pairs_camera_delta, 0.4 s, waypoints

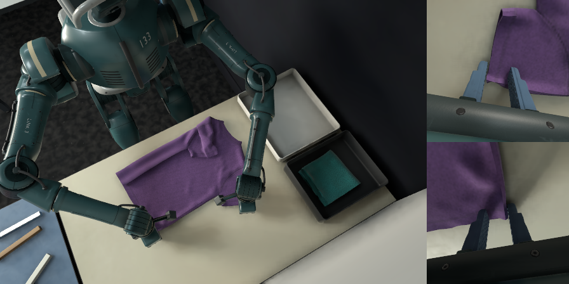R -201 284 1005, -1 36 93, 53 79 -30, 28. L 100 194 1036, 2 35 94, -6 -93 35, 31. Base. Camera 1807, -2 -40 -92

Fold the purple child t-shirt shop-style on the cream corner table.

R: position x=+0 y=+2 z=+5 grip=+2 | L: position x=+0 y=+2 z=+4 | base forward=+0 left=+0 turn_left=+0.0
